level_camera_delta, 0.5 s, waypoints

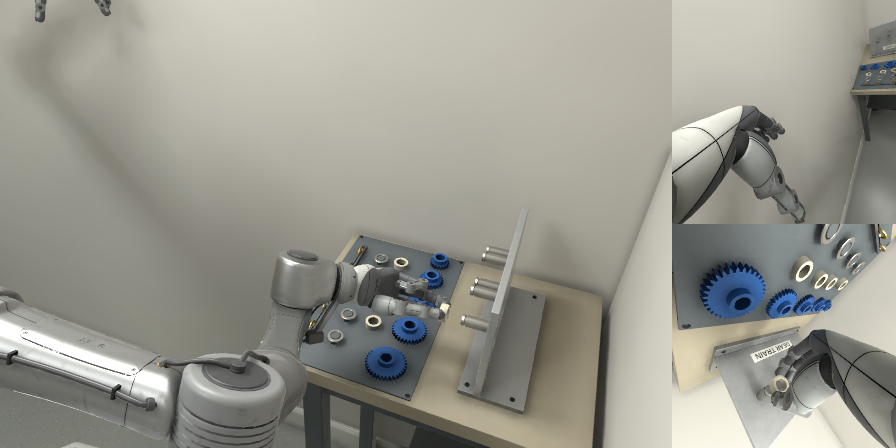R 163 640 653, 91 0 -41, 36 50 79, 22, tips 15 31 134, 26 69 136, 6 69 136, -11 46 60. L -526 307 1158, 0 100 0, -87 0 -50, 104, tips 9 10 133, 25 -112 135, 6 -113 135, -11 -113 131. Base. Camera 758, 0 58 81, 100 0 0

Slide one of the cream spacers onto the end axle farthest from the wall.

R519501490500499500485t501514496i499493498m500494498r500499500 L500500500t500500500
